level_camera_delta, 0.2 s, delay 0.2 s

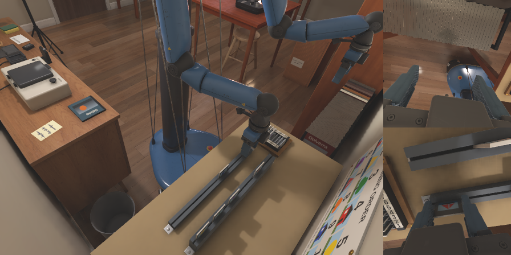R 257 684 537, 0 100 1, -69 1 -72, 49. L 671 534 834, 0 100 0, -70 0 -72, 94. Base. Camera 739, 4 73 68, 100 -5 0

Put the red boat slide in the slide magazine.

R500484501500500500496 B500500500
